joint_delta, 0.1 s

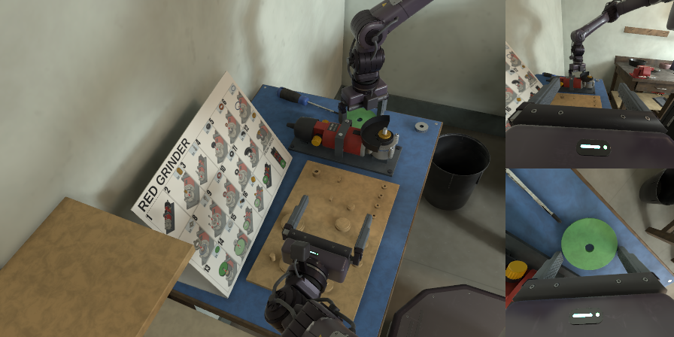R joints 73 48 -109 80 -57 -6 -13, 476 -307 13, 0 0 -100, -71 -71 0, 104. L joints 51 69 -95 95 3 64 -131, 406 147 212, -1 -100 0, -100 1 0, 110. Torso joints 848. Base. Camera 267 609 898, 36 -55 -75, -90 -42 -12

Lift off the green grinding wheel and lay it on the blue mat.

R499501500501502500500506 B500500500
